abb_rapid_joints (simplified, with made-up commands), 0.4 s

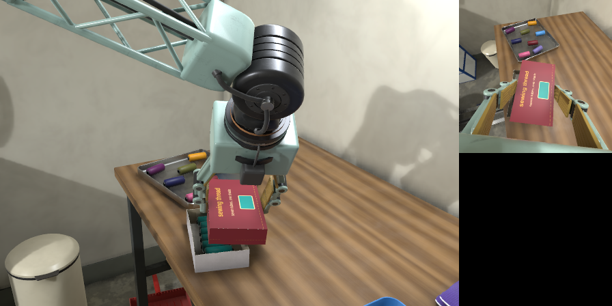R joints 15 59 57 37 67 -97, 1077 -82 103, 17 54 -83, 92 -39 -6, 103. Torso joints 25. Base. Camera 747 -680 484, 43 82 -38, 89 -46 1
MoveAbsJ [14.9,59.3,56.5,37.4,67.5,-96.9], v10, fine, tool0;
g_MoveTo 103.3;
Set_torso [24.9];
Set_base [0.0,0.0,0.0];

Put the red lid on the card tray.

MoveAbsJ [15.0,59.6,56.2,36.8,72.5,-100.2], v80, fine, tool0;
g_MoveTo 101.9;
Set_base [0.2,0.0,0.0];
